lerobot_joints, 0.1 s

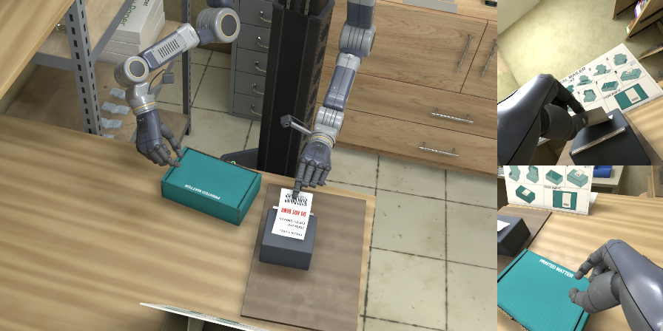R joints -29 38 50 62 18 -75 -21, 578 -32 974, -22 58 -78, 96 26 -8, 6, tips 15 32 124, 16 62 126, 6 44 74, -10 40 66, -21 39 60. L joints -11 -9 18 84 5 14 4, 544 273 982, 79 6 -61, -59 -17 -79, 0, tips 15 -45 122, 17 -53 125, 6 -44 64, -10 -41 57, -22 -41 52. Torso joints 748. Base. Camera 1517 553 2174, -62 -26 -74, -45 89 6
{"right_j1.pos": -28.7, "right_j2.pos": 37.9, "right_j3.pos": 49.6, "right_j4.pos": 62.4, "right_j5.pos": 18.2, "right_j6.pos": -75.4, "right_j7.pos": -20.7, "right_grip.pos": 6, "right_thumb_x.pos": 14.5, "right_thumb_y.pos": 31.9, "right_thumb_z.pos": 123.9, "right_index_x.pos": 15.9, "right_index_y.pos": 62.3, "right_index_z.pos": 125.9, "right_middle_x.pos": 6.4, "right_middle_y.pos": 43.9, "right_middle_z.pos": 74.3, "right_ring_x.pos": -9.7, "right_ring_y.pos": 40.1, "right_ring_z.pos": 66.0, "right_little_x.pos": -21.1, "right_little_y.pos": 39.3, "right_little_z.pos": 59.8, "left_j1.pos": -10.6, "left_j2.pos": -8.6, "left_j3.pos": 18.2, "left_j4.pos": 83.5, "left_j5.pos": 5.2, "left_j6.pos": 14.1, "left_j7.pos": 3.6, "left_grip.pos": 0, "left_thumb_x.pos": 15.0, "left_thumb_y.pos": -45.0, "left_thumb_z.pos": 122.4, "left_index_x.pos": 16.6, "left_index_y.pos": -53.3, "left_index_z.pos": 125.1, "left_middle_x.pos": 6.4, "left_middle_y.pos": -44.3, "left_middle_z.pos": 63.7, "left_ring_x.pos": -9.9, "left_ring_y.pos": -41.1, "left_ring_z.pos": 56.9, "left_little_x.pos": -21.5, "left_little_y.pos": -41.1, "left_little_z.pos": 51.5, "t1.pos": 747.9, "forward.pos": 0.0, "left.pos": 0.0, "turn_left.pos": 0.0}

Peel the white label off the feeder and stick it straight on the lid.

{"right_j1.pos": -28.5, "right_j2.pos": 38.0, "right_j3.pos": 49.6, "right_j4.pos": 62.2, "right_j5.pos": 18.2, "right_j6.pos": -75.3, "right_j7.pos": -20.7, "right_grip.pos": 7, "right_thumb_x.pos": 14.5, "right_thumb_y.pos": 32.0, "right_thumb_z.pos": 123.9, "right_index_x.pos": 15.3, "right_index_y.pos": 63.4, "right_index_z.pos": 126.5, "right_middle_x.pos": 6.4, "right_middle_y.pos": 43.9, "right_middle_z.pos": 74.4, "right_ring_x.pos": -9.9, "right_ring_y.pos": 40.2, "right_ring_z.pos": 65.6, "right_little_x.pos": -20.8, "right_little_y.pos": 39.4, "right_little_z.pos": 59.9, "left_j1.pos": -11.7, "left_j2.pos": -7.3, "left_j3.pos": 19.9, "left_j4.pos": 87.8, "left_j5.pos": 3.5, "left_j6.pos": 8.6, "left_j7.pos": 4.9, "left_grip.pos": 0, "left_thumb_x.pos": 19.6, "left_thumb_y.pos": -72.6, "left_thumb_z.pos": 106.6, "left_index_x.pos": 23.4, "left_index_y.pos": -21.0, "left_index_z.pos": 105.4, "left_middle_x.pos": 6.3, "left_middle_y.pos": -44.1, "left_middle_z.pos": 63.6, "left_ring_x.pos": -10.3, "left_ring_y.pos": -42.4, "left_ring_z.pos": 56.1, "left_little_x.pos": -21.2, "left_little_y.pos": -41.1, "left_little_z.pos": 51.5, "t1.pos": 747.9, "forward.pos": -0.1, "left.pos": 0.0, "turn_left.pos": 0.0}
